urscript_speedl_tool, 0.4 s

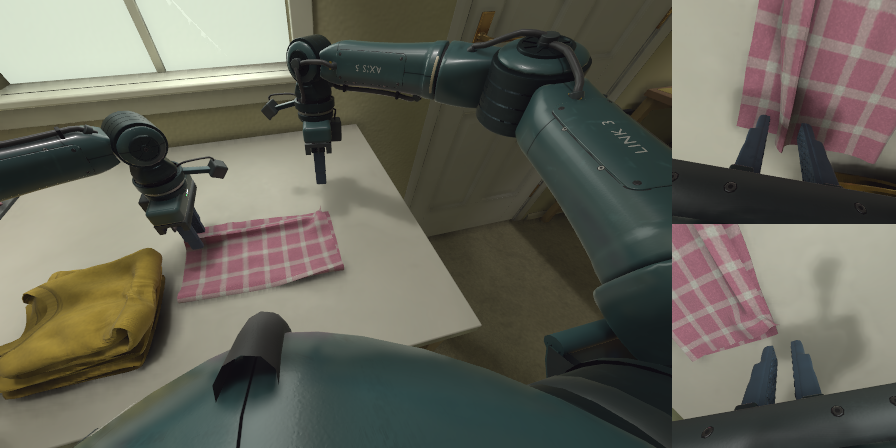R -32 340 440, 4 99 -13, -8 13 99, 16. L -274 395 320, 0 100 0, 24 0 -97, 30. Base. Head -14 48. Camera 1228, 0 75 66, 100 0 0

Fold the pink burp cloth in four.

speedl(in_tool([0.000, 0.000, 0.000, 0.00, 0.00, 0.00]), a=5) # right
rq_move(217) # right
speedl(in_tool([-0.001, 0.008, 0.005, -0.01, 0.00, 0.00]), a=5) # left
rq_move(185) # left
set_base([0.000, 0.000, 0.000])
set_head([0.00, 0.00])
